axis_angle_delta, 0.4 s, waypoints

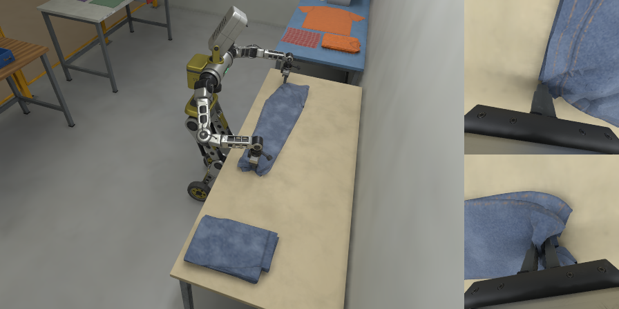R 430 -394 819, -1 12 -99, -1 -99 -12, 14. L 425 562 816, 0 0 -100, -2 -100 0, 0. Base. Camera 629 -1663 2205, -18 67 -72, 95 30 4

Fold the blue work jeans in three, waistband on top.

right position: 0.0 3.0 4.5; rotation: -0.96 0.04 -0.27 1.3; gripper: 0.5
left position: 0.4 -0.2 3.0; rotation: -0.41 0.83 0.37 0.5; gripper: 1.5
base: 0.0 0.0 0.0
